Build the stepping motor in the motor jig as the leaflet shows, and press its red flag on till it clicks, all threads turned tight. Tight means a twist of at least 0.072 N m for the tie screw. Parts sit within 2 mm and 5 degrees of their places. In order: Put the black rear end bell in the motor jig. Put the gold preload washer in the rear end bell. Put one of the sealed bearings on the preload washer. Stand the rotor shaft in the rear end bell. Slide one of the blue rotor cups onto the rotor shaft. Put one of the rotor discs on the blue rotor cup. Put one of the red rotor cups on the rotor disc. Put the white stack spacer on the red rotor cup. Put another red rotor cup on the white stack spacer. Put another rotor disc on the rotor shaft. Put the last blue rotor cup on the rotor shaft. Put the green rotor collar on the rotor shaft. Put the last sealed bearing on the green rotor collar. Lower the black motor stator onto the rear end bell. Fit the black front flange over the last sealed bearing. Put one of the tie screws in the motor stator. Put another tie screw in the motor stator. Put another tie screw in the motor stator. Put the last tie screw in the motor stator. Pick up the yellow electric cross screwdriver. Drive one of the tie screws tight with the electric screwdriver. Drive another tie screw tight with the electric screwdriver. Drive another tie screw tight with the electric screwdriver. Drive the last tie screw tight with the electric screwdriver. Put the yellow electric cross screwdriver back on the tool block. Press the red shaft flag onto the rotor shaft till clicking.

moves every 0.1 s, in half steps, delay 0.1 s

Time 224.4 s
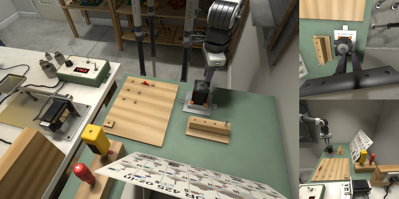C551 R545617364500600500503500600016e586551445

R521482423
R528500400
R530512392
R530522390
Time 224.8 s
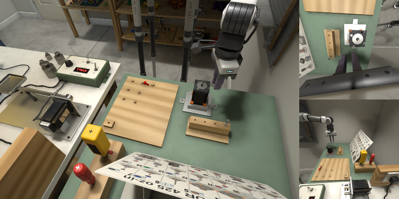C551 R549614348500600500503500600016e582551435

R531530396
R526536414
R519538435
R511534462
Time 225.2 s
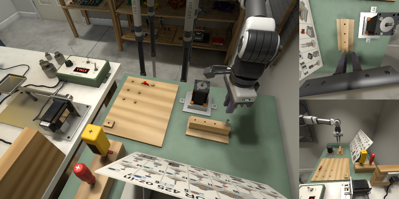C551 R554620329500600501503499600016e574557419

R505526483
R501514496
R500506500
hold
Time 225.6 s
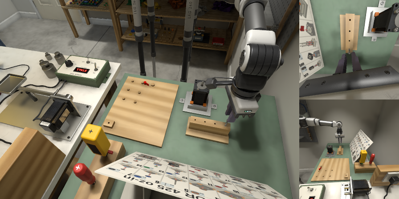C551 R555625325500600500503500600016e571561414

hold
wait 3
R500508500
R500518500
R500522500
